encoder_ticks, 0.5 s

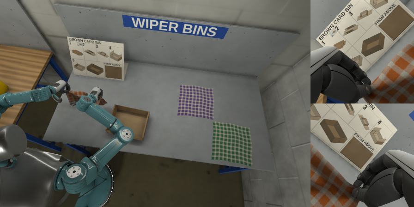R joints 70 29 -59 112 27 -94 61, 563 -114 987, 17 0 -99, 99 -1 17, 0, tips 17 42 123, 22 56 124, 4 53 123. L joints 80 33 -72 112 34 -88 70, 565 109 987, 17 0 -98, -98 1 -17, 0, tips 15 -43 123, 20 -55 125, 4 -55 124. Torso joints 280. Base. Camera 110 -547 1978, 44 5 -90, 20 -98 5
2842,2380,1382,3324,2358,974,2746,0,17,42,123,22,56,124,4,53,123,2963,2422,1231,3319,2431,1048,2847,0,15,-43,123,20,-55,125,4,-55,124,280,0,0,2048

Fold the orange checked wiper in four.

2824,2404,1376,3435,2367,905,2799,0,18,57,117,20,45,120,4,51,122,2943,2448,1236,3435,2431,976,2897,0,17,-57,116,20,-43,120,5,-51,122,281,0,0,2048
